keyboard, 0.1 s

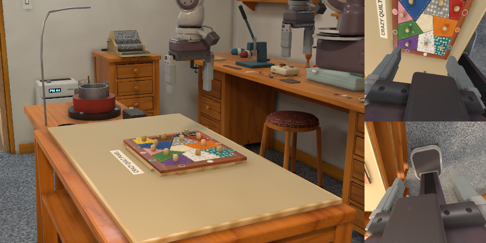R 351 178 1512, 0 100 0, 77 0 64, 94. L 19 238 1241, 0 100 1, 90 0 44, 94. Base. Camera 1281, 0 26 97, 100 0 0

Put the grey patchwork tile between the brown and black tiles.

L> d1 s1
